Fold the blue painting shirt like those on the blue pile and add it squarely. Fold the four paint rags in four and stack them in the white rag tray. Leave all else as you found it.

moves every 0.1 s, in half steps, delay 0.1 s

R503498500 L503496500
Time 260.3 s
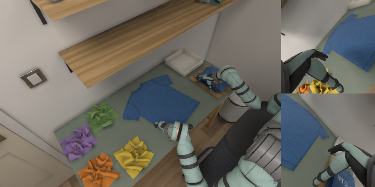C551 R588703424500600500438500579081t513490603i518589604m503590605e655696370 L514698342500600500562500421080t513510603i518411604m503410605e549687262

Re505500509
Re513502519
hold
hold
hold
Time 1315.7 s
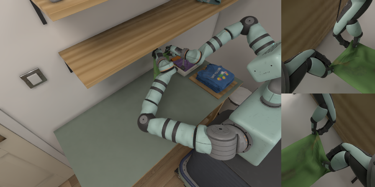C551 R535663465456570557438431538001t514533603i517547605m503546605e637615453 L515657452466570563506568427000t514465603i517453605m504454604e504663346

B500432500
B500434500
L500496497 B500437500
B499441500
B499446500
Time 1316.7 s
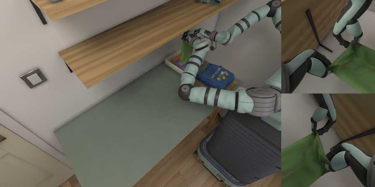C551 R584663503456570557438431538001t514533603i517547605m503546605e683615489 L563657490466570563506568427000t514465603i517453605m504454604e550663382

B500484500
B500492500
hold
hold
hold
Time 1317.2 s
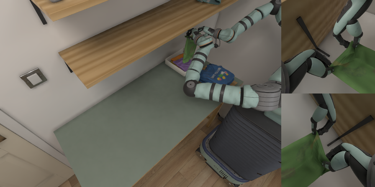C551 R588663507456570557438431538001t514533603i517547605m503546605e687615492 L568657494466570563506568427000t514465603i517453605m504454604e553663384

hold
hold
hold
hold
hold
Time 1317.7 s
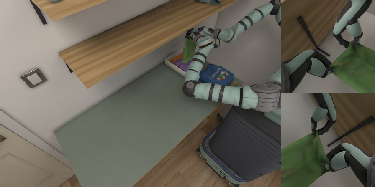C551 R588663507456570557438431538001t514533603i517547605m503546605e687615492 L568657494466570563506568427000t514465603i517453605m504454604e553663385

R500496497
R503494497 L503494497
Re500506503 Le496506507
R504494498e503514505 L501494498e493514512
Re505518507 Le490518515
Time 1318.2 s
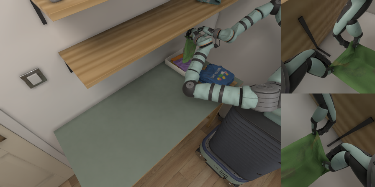C551 R589662506456570557438431538001t514533603i517547605m503546605e687616492 L568657493466570563506568427000t514465603i517453605m504454604e552665385

R500494500e505516507 L501492498e489518517
Re505520507 Le487520518
Re505522507 Le487520518
R503494497e505520507 L503494497e489518517
R503496497e502518507 Le493516515
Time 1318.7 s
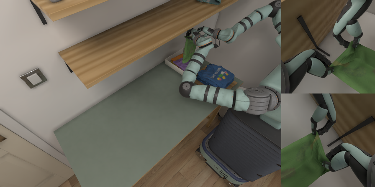C551 R588662507456570556438431538001t514533603i517547605m503546605e689621494 L568657494466570563506568427000t514465603i517453605m504454604e549670390

R503498500e500516506 L501496498e495512512
Le498508506
R503498497
hold
hold
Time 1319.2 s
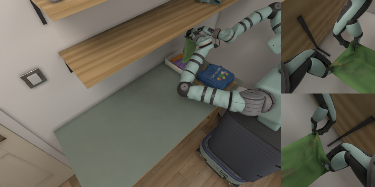C551 R588662507456570557438431538001t514533603i517547605m503546605e690623494 L568656494466570563506568427000t514465603i517453605m504454604e548672391

hold
hold
hold
hold
hold
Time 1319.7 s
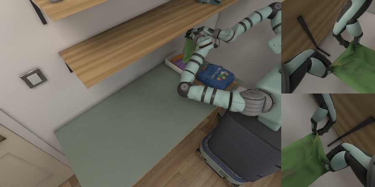C551 R588662507456570557438431538001t514533603i517547605m503546605e690623494 L568657494466570563506568427000t514465603i517453605m504454604e548672391

hold
hold
R499498504 L497498503
R494500510 L492498509
R489502517500502500500 L487500515500502500500
R485502521 L483502520
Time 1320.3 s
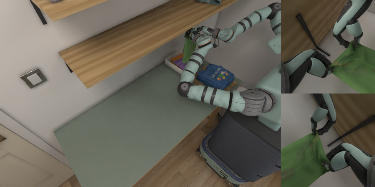C551 R587663509457570557439431538001t514533603i517547605m503546605e688624495 L566657496467570563506568427000t514465603i517453605m504454604e548672392

R482502524 L481502523
R481504526500502500500 L480502527500502500500
R480504527e477512499 L478504529
R480506527500502500500e474510497 L477504528502502501500
R480506527 L478504526502502501500
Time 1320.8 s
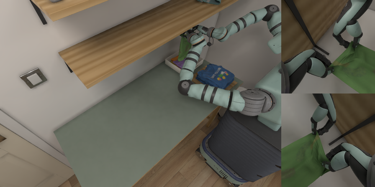C551 R580665517458570557439431539001t514533603i517547605m503546605e684626494 L559659504468570563504568427000t514465603i517453605m504454604e550671394

R480506527500502500500 L478504526500502500500
R481504529497502500500 L478504529497502500500
R481504529496502499500 L478504529496502499500
R481506529494502498500 L480504527495502496500
R480508527494502498500 L478506526494502495500
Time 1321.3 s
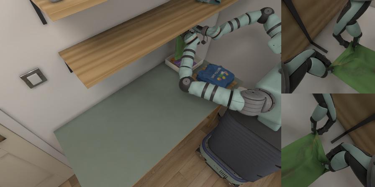C551 R574667525460573556439433543001t514533603i517547605m503546605e678630494 L553661512470573562504566425000t514465603i517453605m504454604e552669399

R482506524495502496500e472510492 L479506525494500498500
R485506521495500496500e474506491 L482506521496500499500
R489504517 L487502515497500497500
R493502512498500499500 L492502509497500497500
R498498506 L497498503
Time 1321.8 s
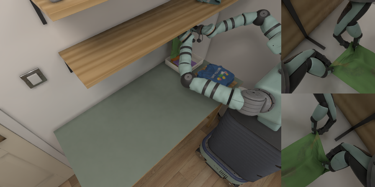C551 R569669530462576553437437545001t514533603i517547605m503546605e674631492 L548664518473576559505562422000t514465603i517453605m504454604e555666403

hold
hold
hold
L501498498
hold
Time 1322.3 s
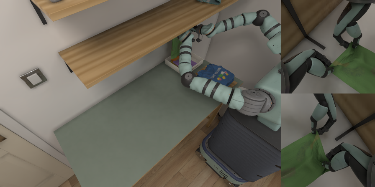C551 R569669530462576553437437545001t514533603i517547605m503546605e673631492 L548664518473576559505562422000t514465603i517453605m504454604e555666403

hold
hold
hold
hold
hold
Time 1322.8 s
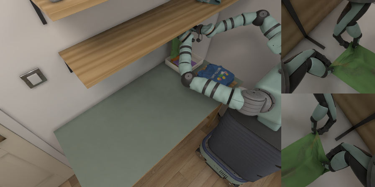C551 R569669530462576553437437545001t514533603i517547605m503546605e673631492 L548664518473576559505562422000t514465603i517453605m503454604e555666403

hold
hold
hold
R503504497497500500500 L503504497497500500500
R504514495494500498500 L504512495496500499500
R507522495493500496500 L505522494494500498500e503500500
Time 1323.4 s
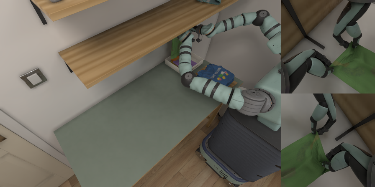C551 R569671530462577552437438546001t514533603i517547605m503546605e673632492 L548665518473577558506561421000t514465603i517453605m504454604e555666403

R508526494493500496500 L505526491493500496500
R510530488494498495500 L510528485491498495500
R514534483492496494500 L515534479491496495500
R518530481491496495500 L518530476492494494500
R520530480491496495500 L520528473492494494500
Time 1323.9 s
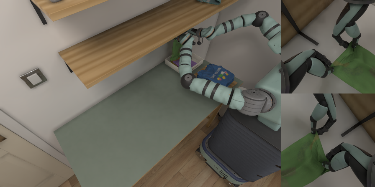C551 R572679527465582546433444549001t514533603i517547605m503546605e675634494 L551674514475582551510555417000t514465603i517453605m504454604e554669401

R519530477491496495500 L522528471491496495500
R519528477491494495500 L520526473491496495500
R519528477494494495500e509504505 L520526473493496496500
R522528477494496495500e505504504 L522528474493496496500
R521526475494496495500e505504504 L520528473493496496500
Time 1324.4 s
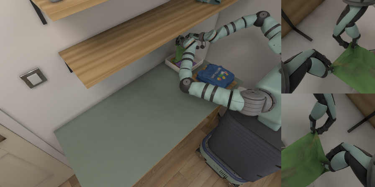C551 R577688521467586538429451550001t514533603i517547605m503546604e678635496 L557683507477587544516548414000t514465603i517453605m504454604e552674397

R521526475494496495500 L522524471494496495500
R521526475494496495500 L522526471494496495500
R521524475493496496500 L522522471493496496500
R522526474493498496500 L522524471493498496500
R522526474494498495500 L522524471494498495500e499508489
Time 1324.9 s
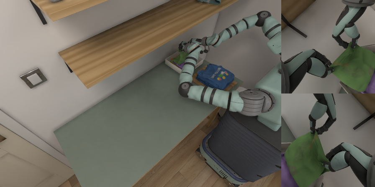C551 R582696515469590532425457550001t514533603i517547605m503546604e681636498 L562691500479590538521542412000t514465603i517453605m504454604e551679394

R522524474494496495500 L523524470494496495500e498506490
R522522474494496495500 L523522470493496496500e499510492
R521522475494498495500 L520520473493498496500
R518518479495498496500 L518516476495498496500
R514514480495498496500 L514512480495498496500
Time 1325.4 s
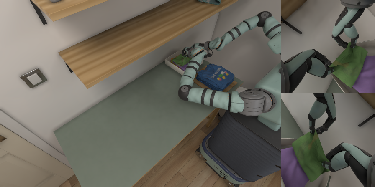C551 R588704508473593526422463550001t514533603i517547605m503546604e683638499 L568698492482593533525536410000t514465603i517453605m504454604e550682391

R512508486 L510506485
R506502492
L501498496
hold
R503496500 L501496498
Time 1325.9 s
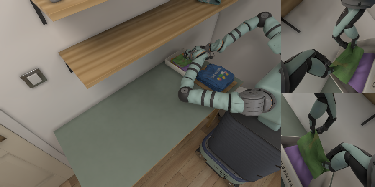C551 R589706505474593524421465551001t514533604i517547605m503546604e684638499 L570700490483594531526534410000t514465603i517453605m504454604e550682390

hold
hold
R499496504 L497496503
R495496509502500501500 L494498508503500503500
R491498514505500504500 L490500515505500504500
R489500517506500505500 L486502520505500504500
